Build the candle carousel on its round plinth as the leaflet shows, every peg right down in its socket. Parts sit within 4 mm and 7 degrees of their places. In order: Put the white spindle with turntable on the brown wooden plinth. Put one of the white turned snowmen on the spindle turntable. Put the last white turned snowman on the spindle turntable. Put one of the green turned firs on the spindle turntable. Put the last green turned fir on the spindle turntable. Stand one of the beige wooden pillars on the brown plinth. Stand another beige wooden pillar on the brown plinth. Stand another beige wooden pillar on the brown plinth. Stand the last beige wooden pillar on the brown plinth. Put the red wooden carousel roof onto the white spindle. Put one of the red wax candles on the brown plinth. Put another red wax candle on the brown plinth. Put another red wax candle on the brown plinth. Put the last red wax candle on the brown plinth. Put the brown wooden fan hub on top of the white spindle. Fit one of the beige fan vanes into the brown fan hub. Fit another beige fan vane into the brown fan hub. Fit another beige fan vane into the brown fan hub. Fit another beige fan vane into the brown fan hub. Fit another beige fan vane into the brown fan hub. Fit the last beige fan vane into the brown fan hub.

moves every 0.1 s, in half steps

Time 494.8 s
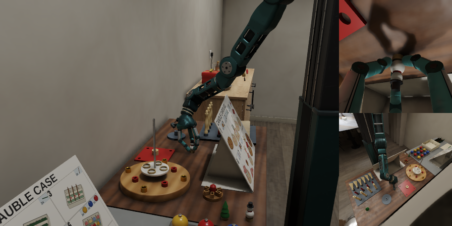C517 R525647584520593468595490530022t500484654i519511653m483510654e567550572

Rt500509495i488493494m512493493
Rt500511494i485492492m515492492
R498498498t500510495
R498486496
R494474490502500498500
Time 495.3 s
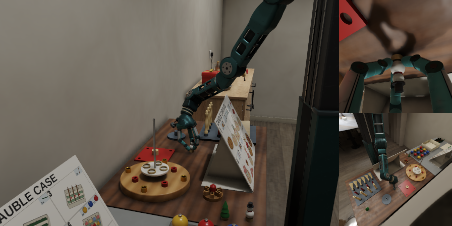C517 R525646584520593468595490530018t500486652i518510652m485509652e568551570

R478468469502500496500
R461468446504500494500t500509496m514493493
R446470426506498496500
R440474417508496500500
R438476411506494504500
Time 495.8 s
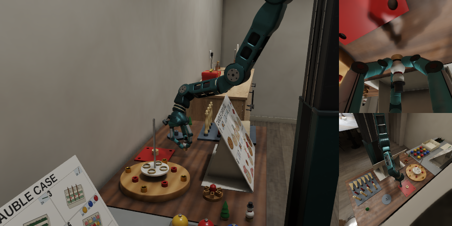C517 R515638570523593473594486531018t500486652i518510652m485509652e569555559

R439476407506492506500
R441474407504492506500
R444474409502490508500
R444472409500490508500
R445472407498490506500
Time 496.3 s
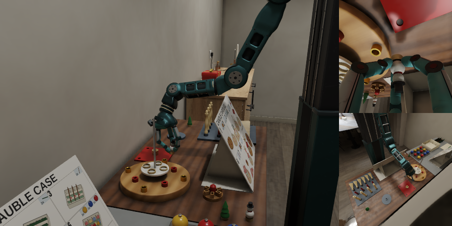C517 R500632546520596479592489538018t500486652i518510652m485509652e566555549

R452474408498490504500
R458478414498490504500i486493493m514493493
R464482428498492504500i486493493m514493493
R473486441498494502500i486493493m514493493
R482492461498496500500i486493493m514493493
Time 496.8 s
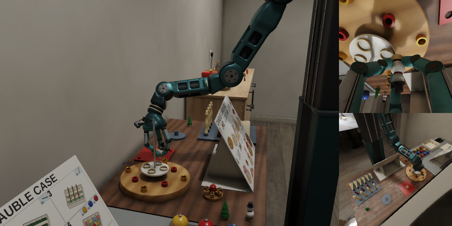C517 R490627525519596479589492545018t500486652i518510652m485509652e558552542

R489496477498496500500i486493493m514494493
R493500488i486493493m514494493
R498500492i486493493m514494493
Ri486493493m514494493
R500500500t500508496i486493493m515494493
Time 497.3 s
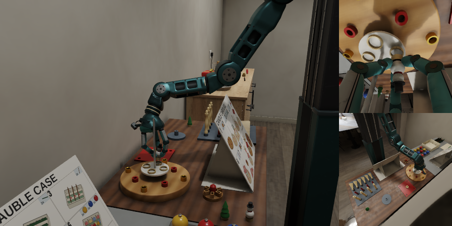C517 R488626521520596479588492547018t500486652i518510652m485509652e556551541

Ri486493493m515494493
Ri486493493m515494493
R498500500500502500500i486493493m515494493
R498502500500514494500i486493493m515494493
R496506498499526486500i486493493m515494493
R494508498497532480500i485493493m515494493
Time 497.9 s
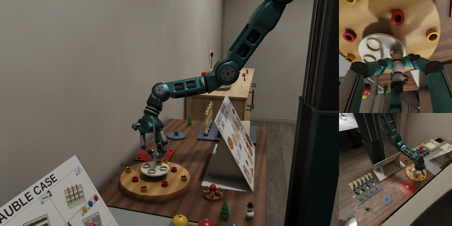C517 R487627521523594476592487536018t500485652i518510652m485509652e554550541

R494508498497530480500i485493493m515494493
R496506500499522488500i485493493m515494493
R498506500500512494500i486494493m515494492
R500510500500506498500i486494493m515494492
R500512500i485493493m515494493
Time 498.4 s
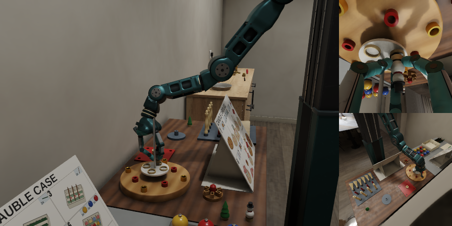C517 R487629521527592471595479522018t500485652i518510652m485509652e549547541

R500514500i486494493m515495493
R500514500i486494493m515495493
Ri486494493m515495492
Ri486494493m515495492
Ri486494493m515495492
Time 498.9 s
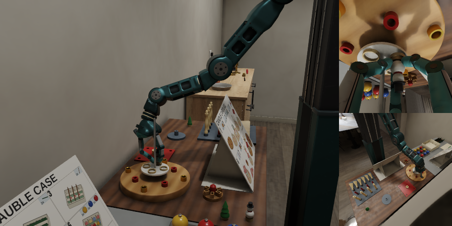C517 R487631521527592471595479523018t500485652i518510652m485509652e547546541

Ri486494493m515495493
Ri485494493m515495493
Rt500506497i489495495m511496495
Rt500502499i496498498m504499498
Rt500499500i501500500m499500500
Rt500499500i501501500
Rt500498500i502501500m499501500
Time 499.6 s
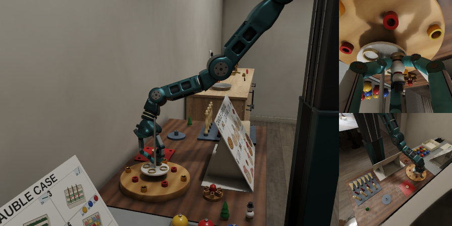C517 R487631521527592471595479523021t500484652i519511652m484509652e548546541

Rt500498500i502501500m498501500
Rt500492500i505503500m495503500
Rt500487500i512507500m490506500
Rt500487500i515508500
Ri507504501
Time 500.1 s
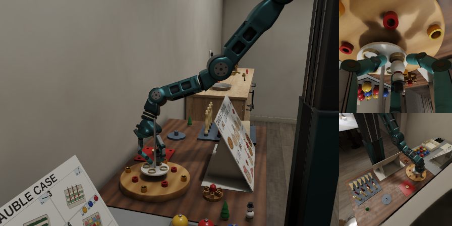C517 R487631521527592471595479523044t500472652i529517652m475514652e548546541

Ri500500501m497502500
Ri496498500
Rt500498501i496498500
Ri498499500
hold
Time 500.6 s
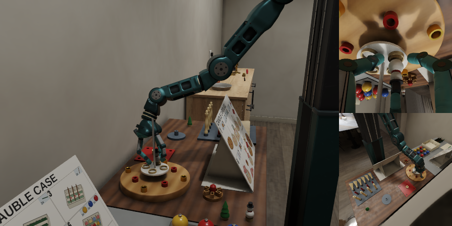C517 R487631521527592471595479523048t500468652i528516652m472516652e548546541

R500498500
R498496500
R498482500t500498500
R498466500t500499500
R502450500t500501500
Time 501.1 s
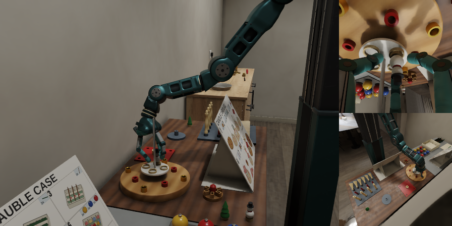C517 R487628521527592471595479523049t500466653i528516652m472516652e550547541

R502440502502498500500t500501500
R500424506504492504500
R498412510508484508500
R498398510513480511500
R502388508515478515500
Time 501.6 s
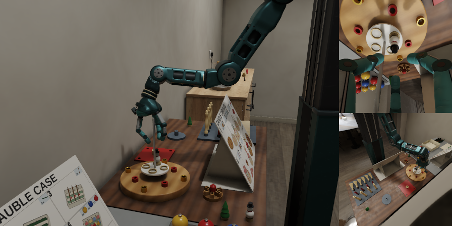C517 R487607523523595479594484530048t500467653i528516652m472516652e556551540

R506382500515478519500
R512382491515474523500
R517384479515470527500
R522390467518464531500
R530404451518456533500
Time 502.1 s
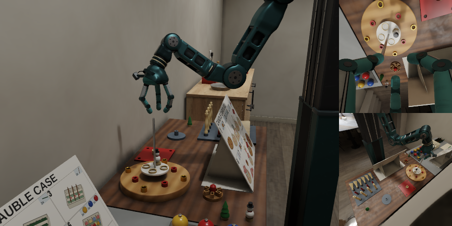C517 R490578520503600496586500551048t500467653i528516652m472516652e560553537

R537418436518450533500
R542440426518444531500
R548464420517442527500
R552486417517440523500
R556502415515438519500
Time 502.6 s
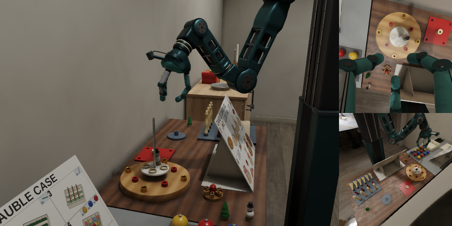C517 R499564504477597505556509583048t500467653i528516652m472516652e568556530

R560516415515438517500
R564528415515438515500
R568540417515438513500
R570548421514438509500
R573556426512442507500
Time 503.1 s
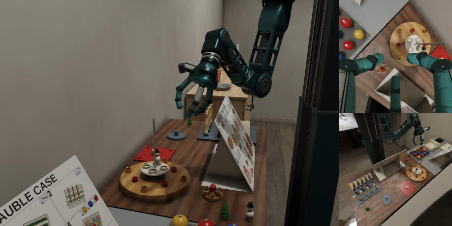C517 R517572480460591500497498600048t500467653i528516652m472516652e581560528

R573562432512444505500
R575568440512446503500
R574572446510448502500
R574576452508452502500
R574580456508454500500
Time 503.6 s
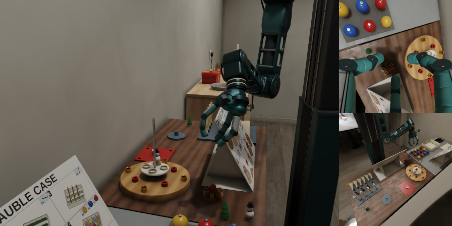C517 R536589465458590490452487587048t500467653i528516652m472516652e591562532

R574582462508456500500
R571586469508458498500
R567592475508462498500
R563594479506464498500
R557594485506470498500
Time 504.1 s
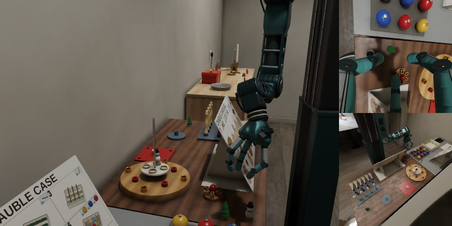C517 R553610457462591484427481565048t500467653i528516652m472516652e595562534

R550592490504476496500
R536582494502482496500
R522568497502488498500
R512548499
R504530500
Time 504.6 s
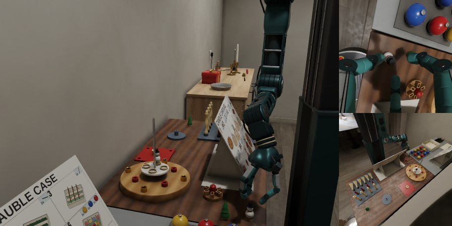C517 R563632455467592481416480551048t500467653i528516652m472516652e595562533

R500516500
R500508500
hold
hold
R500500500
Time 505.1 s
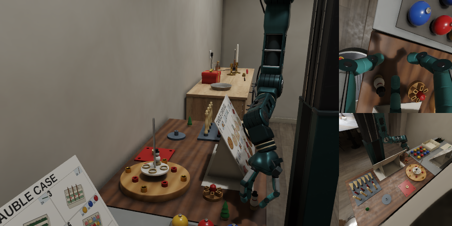C517 R563634455467593481416481551048t500467653i528516652m472516652e595562533

hold
R500498500500498500500
R500488508500494500500
R503480518502488500500
R510480538502476502500
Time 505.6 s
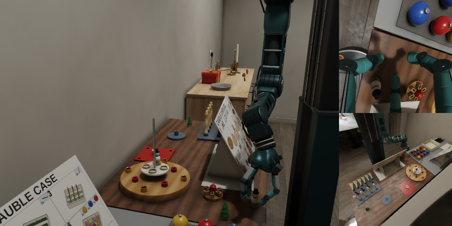C517 R563632457468593480414481547048t500467653i528516652m472516652e596562534

R517484553502462504500
R523492565502454502500
R529498563500452500500
R531508553500458498500
R528514541500466496500
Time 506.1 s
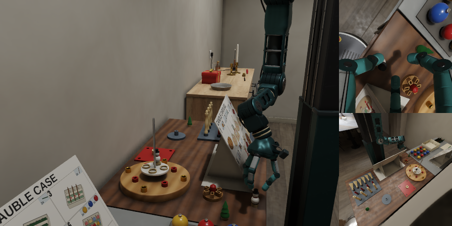C517 R570631471477592469403480512048t500467653i528516652m472516652e602562545

R517518525500478498500
R509518512500490498500
R504514504502496498500
R500508502
hold
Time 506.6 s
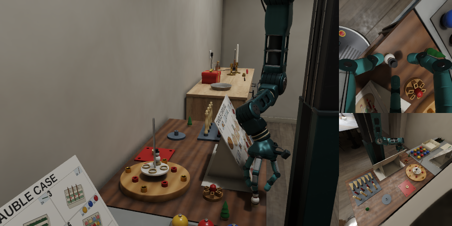C517 R572634474482593467402482502048t500467653i528516652m472516652e603562546

hold
hold
R500516500t500505500i496498500m504498500
R500534500
R500548500t500505500i496498500m504498500
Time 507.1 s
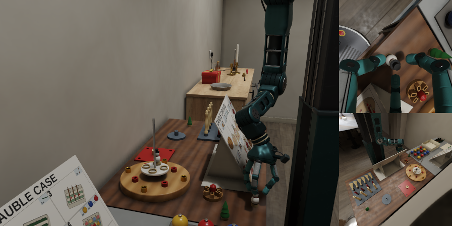C517 R572639475482593468402482502041t500472653i525515652m475514652e602562545

R498552500500500502500t500505500i496498500m504498500
R498546500t500505500i496498500m504498500
R500532500t500505500i496498500m504498500
R500516500t500505500i496498500m504498500
Rt500505500i496498500m504498500
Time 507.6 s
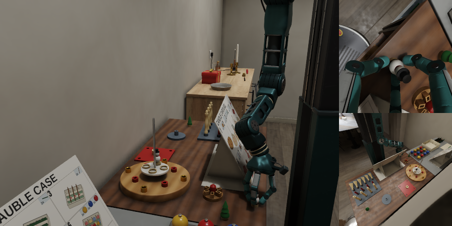C517 R572648475481593468402481502029t500478653i521512652m480512652e600562542

Rt500505500i496498500m504498500
Rt500505500i496497500m504498500
Rt500505500i496497500m504498500
Rt500502499i497498499m503499499
Rt500506497i492495496m508496496
R500498500t500510494i487493492m513493492
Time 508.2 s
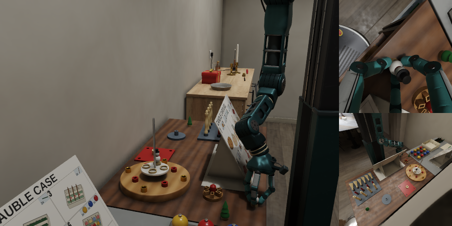C517 R572648475481593468402481502020t500483653i517510653m483510653e600562542

R498484500t500511494i486492492m514492492
R492468498500504500500
R472452493502516504500
R445446487504530506500
R419450482506544506500
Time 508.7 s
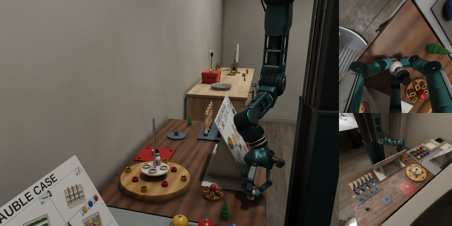C517 R566639474476593471403479512018t500484652i516509652m484509652e601562543

R401460479508556506500
R393472481508564506500
R391480485506566504500
R394486493506566502500
R396488499504566500500
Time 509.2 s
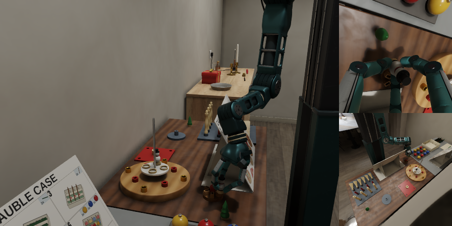C517 R542632470464593492420474555018t500484652i516509652m484509652e590562531

R398490505502566498500
R399490513502564498500
R401490519500564498500
R405490527500566498500
R410490536498566498500
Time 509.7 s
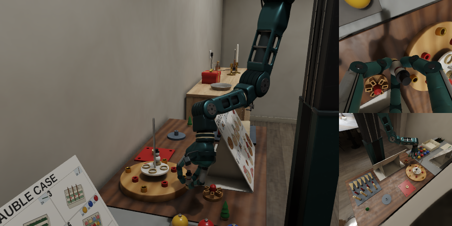C517 R513629474470594516469474591018t500484652i516509652m484509652e576557522

R412488544496566498500
R417490556494564498500
R421490564492564500500
R429492573490562502500
R438494577490558504500
